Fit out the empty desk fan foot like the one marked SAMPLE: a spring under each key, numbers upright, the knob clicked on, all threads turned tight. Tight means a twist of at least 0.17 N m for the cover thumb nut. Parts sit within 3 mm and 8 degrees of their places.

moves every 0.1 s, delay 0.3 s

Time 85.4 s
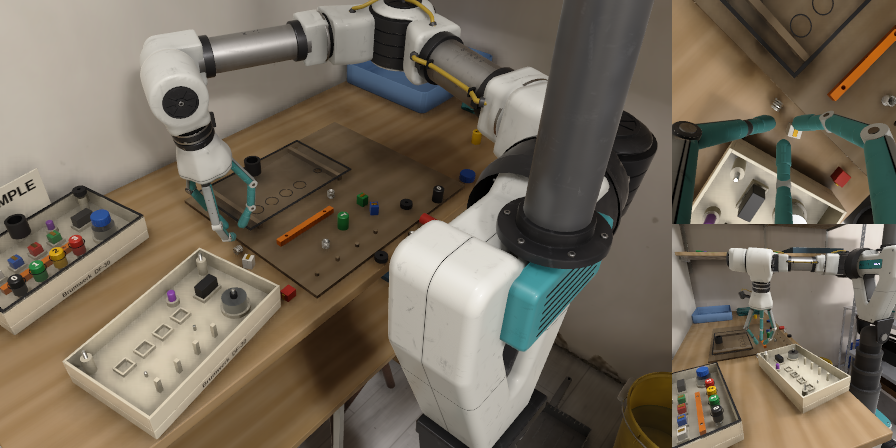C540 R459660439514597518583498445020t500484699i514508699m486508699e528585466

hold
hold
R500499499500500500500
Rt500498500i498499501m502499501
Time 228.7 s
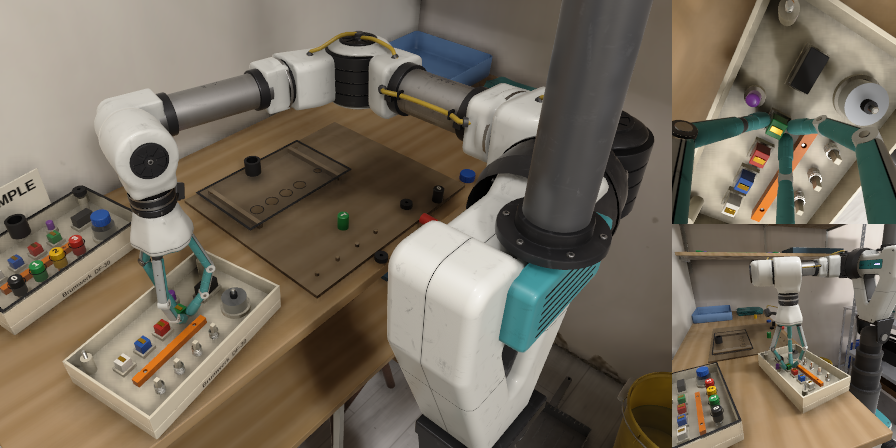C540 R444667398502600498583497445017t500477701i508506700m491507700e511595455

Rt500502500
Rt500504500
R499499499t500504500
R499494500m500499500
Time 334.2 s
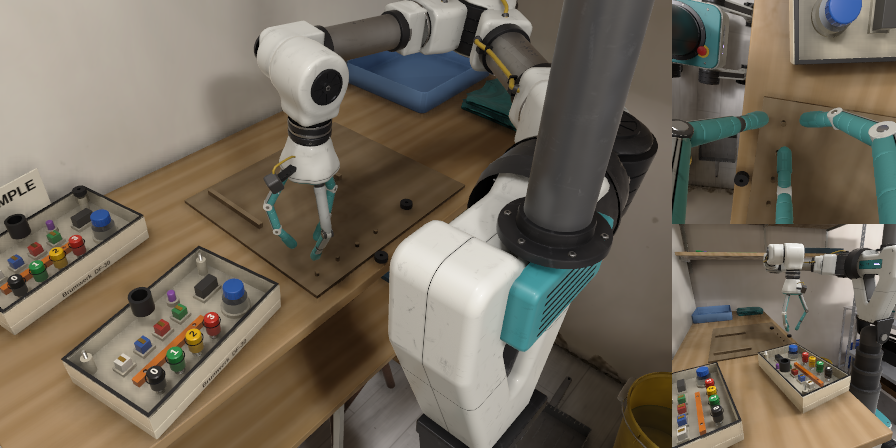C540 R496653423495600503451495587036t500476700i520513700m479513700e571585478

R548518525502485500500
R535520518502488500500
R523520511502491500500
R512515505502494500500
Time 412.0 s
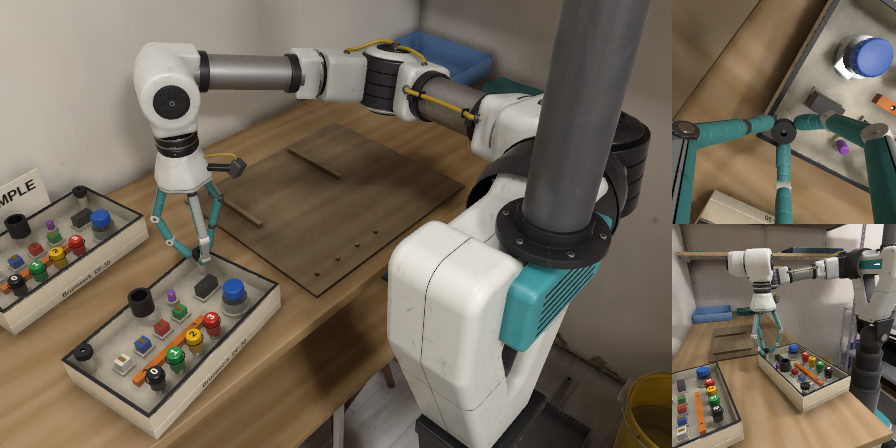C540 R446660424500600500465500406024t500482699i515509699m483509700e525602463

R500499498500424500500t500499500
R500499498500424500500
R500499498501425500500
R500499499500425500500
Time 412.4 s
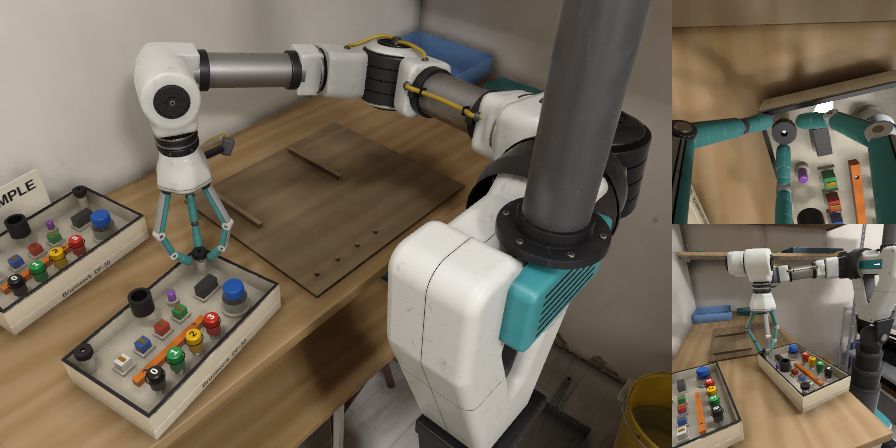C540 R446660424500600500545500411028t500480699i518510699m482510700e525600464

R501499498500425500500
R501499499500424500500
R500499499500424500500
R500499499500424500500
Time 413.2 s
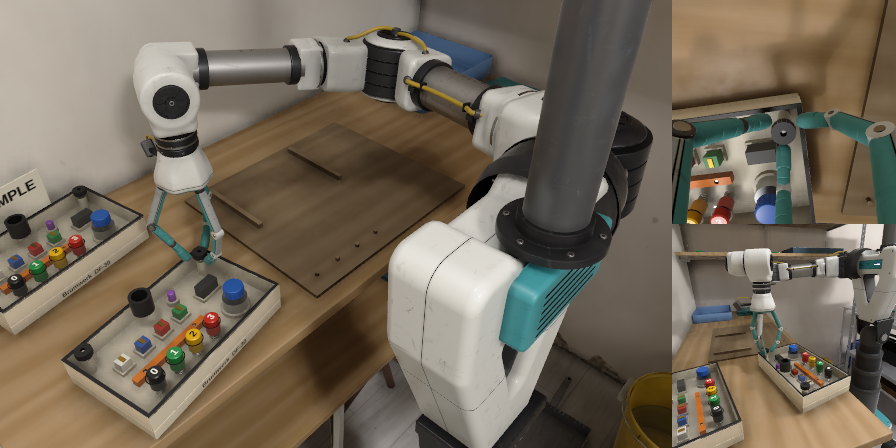C540 R446660424500600500585500553029t500479699i518511699m482510700e525597464

R500499499500424500500
R500499499500424500500
R500499499500425500500
R500499498500425500500
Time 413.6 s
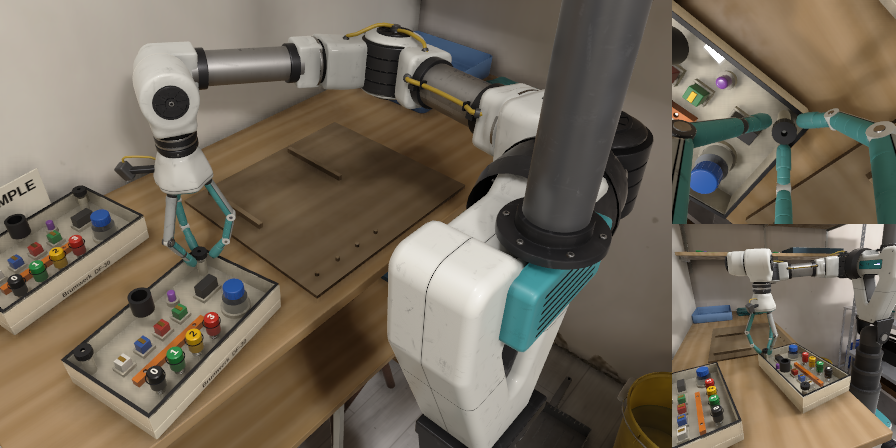C540 R446660424500600500519500598029t500479699i518511699m482510700e525595464

R500499499500425500500
R500499499500425500500
R500498499500425500500
R500498498500424500500
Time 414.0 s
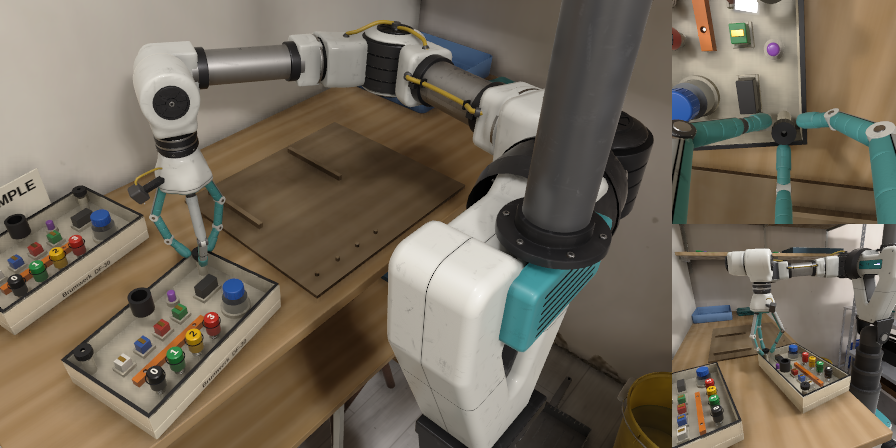C540 R446660424500600500441500580029t500479699i518511699m482510700e525594464

R500499498500428500500
R500499498500447500500
hold
R500499499500488499500
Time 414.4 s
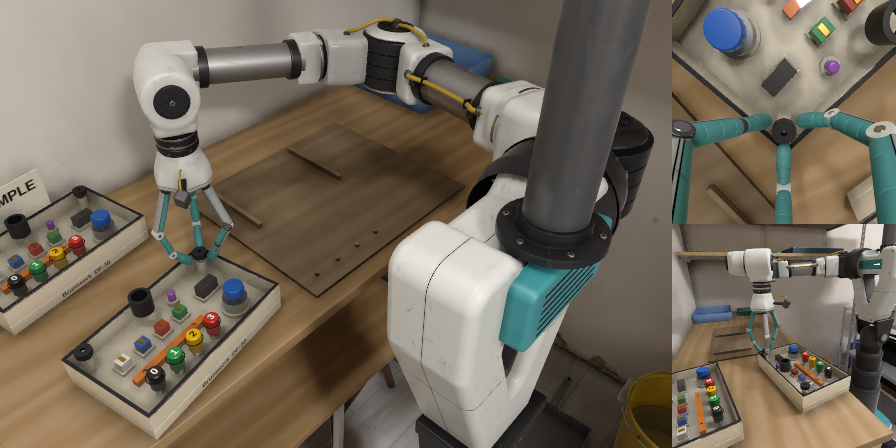C540 R446660424500600500401500511029t500479699i518511699m482510700e525593465

hold
hold
hold
hold
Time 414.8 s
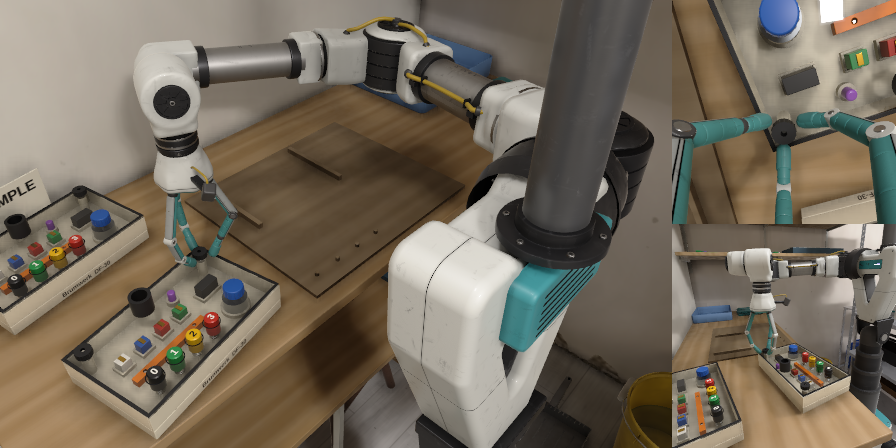C540 R446660424500600500401500485029t500479699i518511699m482510700e525593464

Rt500504500i496498500m505497500
R500498498500501500500
Rt500504500i496498500m505497499
R501498498500502500500t500504500i496497500m501500499
R501498498500504500500t500499500i496497500
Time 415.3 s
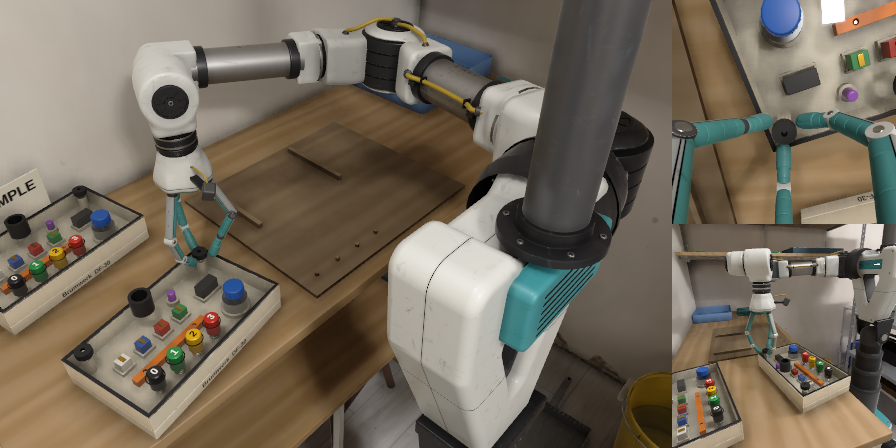C540 R446660424501600500401500485022t500483699i515509699m485508700e525593464

R501498498500510500500t500502500i497498499m505498499
R500498499500528500500t500507497i492495496m512493496
R500498499501549500500i491494496
R500498499501564500500t500508497i489494495m512492495
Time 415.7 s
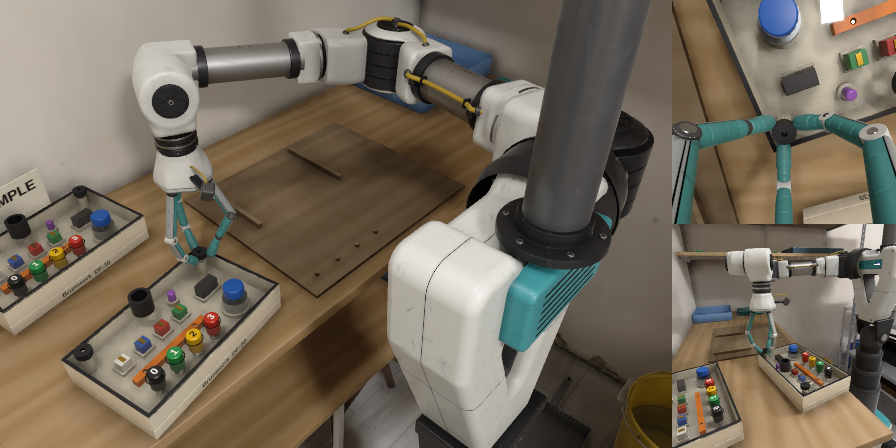C540 R446660424500600500401500489021t500483699i514508700m485509700e525593464

R500498498501572500500t500508497i486494495
R500498498500574500500
R501498498500575501500i487495496m511492496
R501498499500575500500t500508498
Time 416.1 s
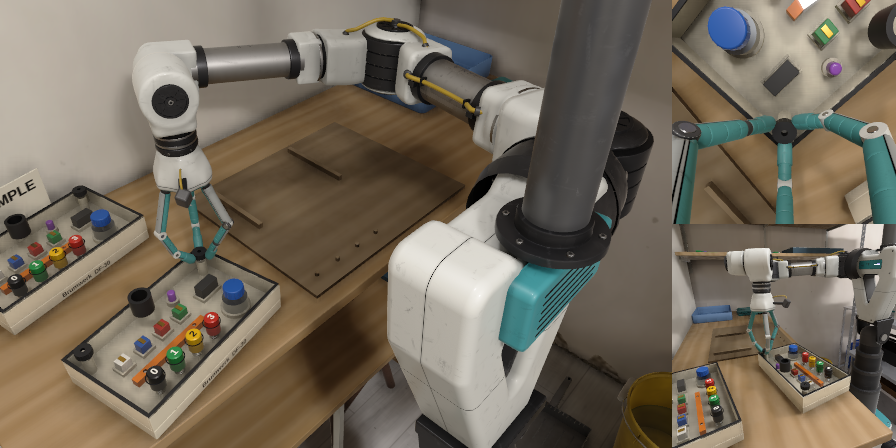C540 R446660424501600500411500546019t500484699i514507699m487508699e525594464

R500498499501575500500
R500498499500575500500
R500498498501575500500
R500498499500575500500
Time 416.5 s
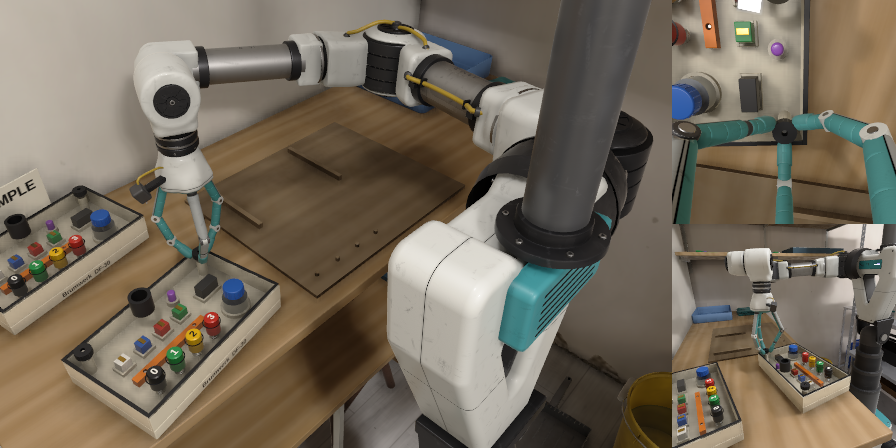C540 R446660424500600499474501596018t500484699i514507699m487508699e525595464

R500498499500575500500
R500498499500575500500i486496495
R501498499501575500500
R501498498501575500500
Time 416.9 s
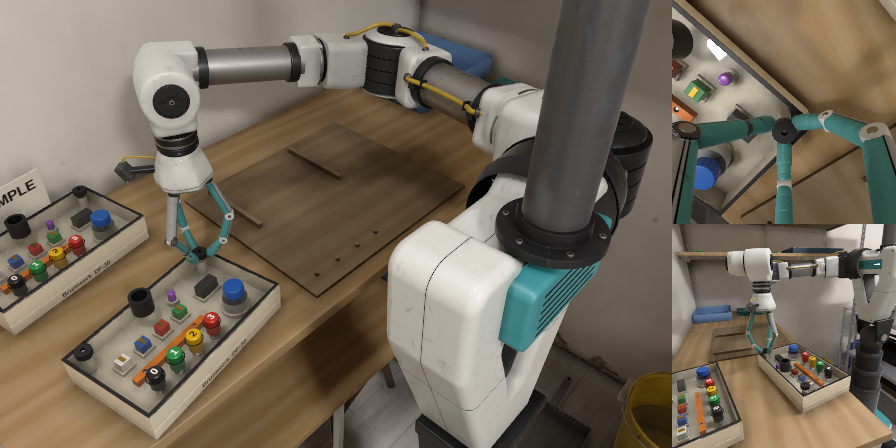C540 R446660424500600499553500585019t500484699i514507699m487508699e525596464

R501498498501575500500
R501498498500575500500
R500498499500575500500
R500498499500575500500t500510497i487495495m513493495
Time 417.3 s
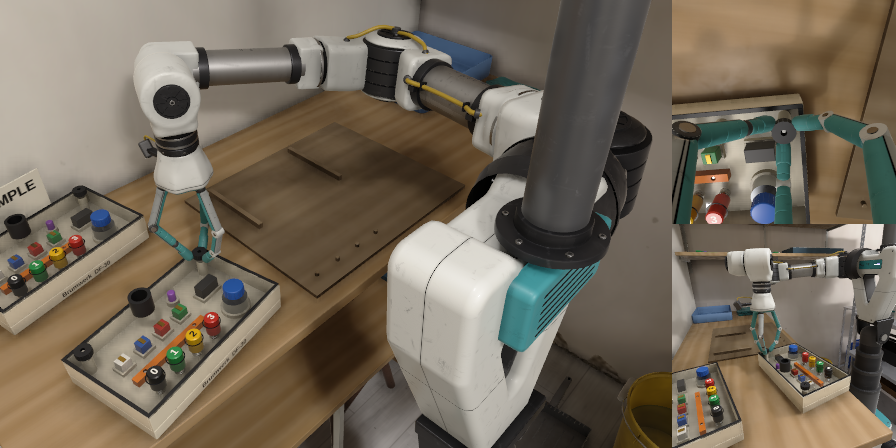C540 R446660424500600500598500519018t500484699i513507699m486507699e525597464

R500498498500575500500t500511497i485494495m515492494
R501498498500575500500t500509498i488495496m513493495
R501498498500575500500
R501498498500575500500m512493495
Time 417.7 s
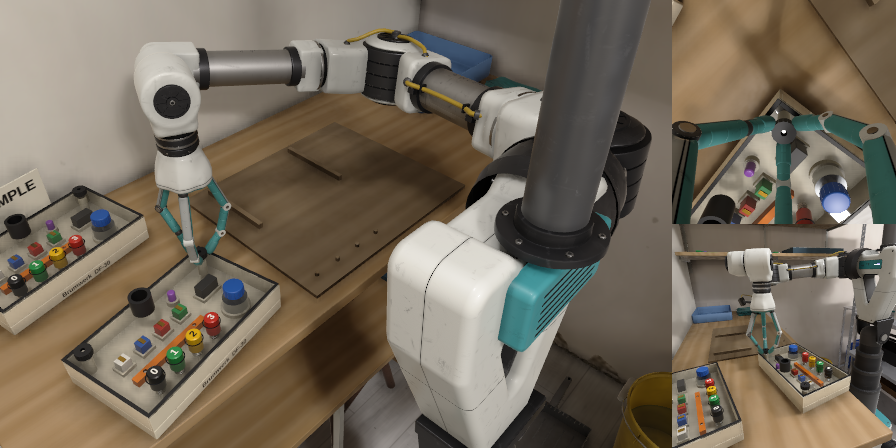C540 R446660424500600500581500441018t500484699i513508699m486507699e525598464

R501498498500575499500t500509497i487494495m513492495
R501498498500575499500t501511496i485493494m515491494
R500498498500575499500t501512496i484493494m517491493
R500498498500575500500t501513495i483492493m518490492
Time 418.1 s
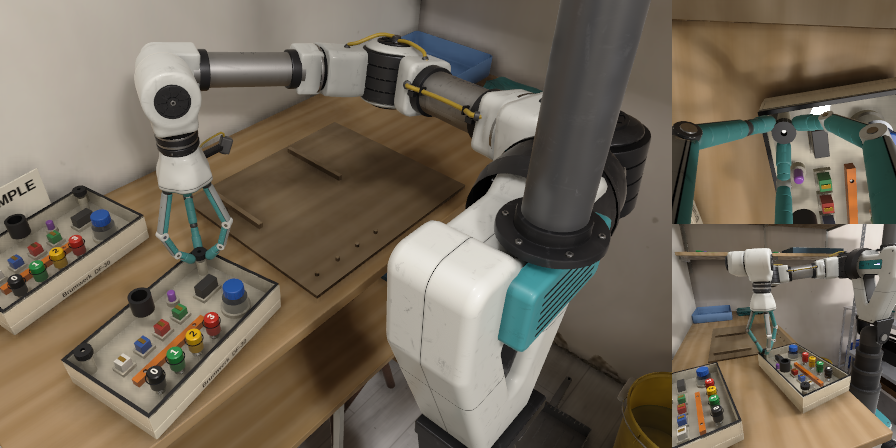C540 R446660424499600500512500401018t500484699i513507699m486507699e525600464

R501497498500571500500
R501497498500552500500
Rt501512496
R500497498
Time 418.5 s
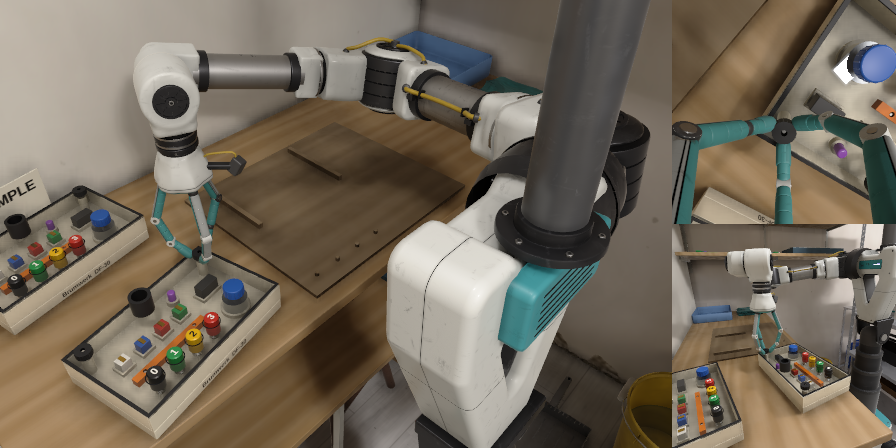C540 R446660424500600500436500423018t500485699i513508699m486507699e525602463

Rm519491492
hold
hold
R500498498t500506498i491495497m510495496
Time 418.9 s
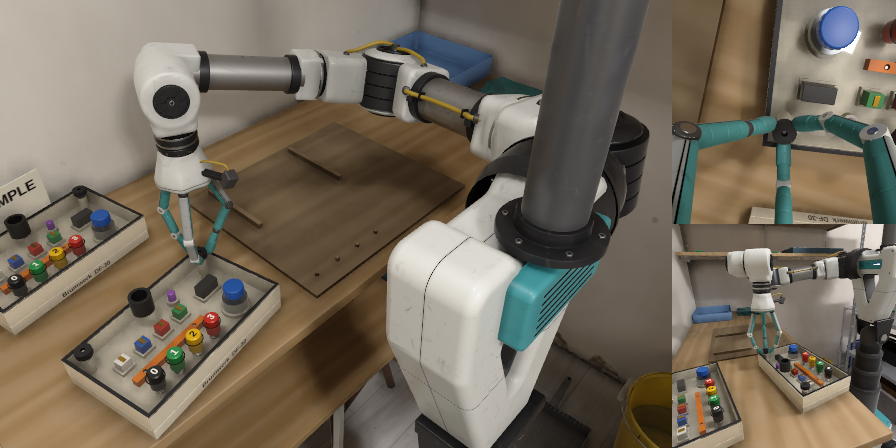C540 R446660424500600500418500442018t500485698i513508699m486507699e525603463

R500499498501495500500t500501500i499500500m500499500
R500499498501475500500t500499500i501501500m499500500
R500499498500453500500t500499500i501501500m499501500
R500500499500436500500t500498500i502501500m499501500
R500500499500429500500t500498500i502501500m499502500
R501500499500426500500
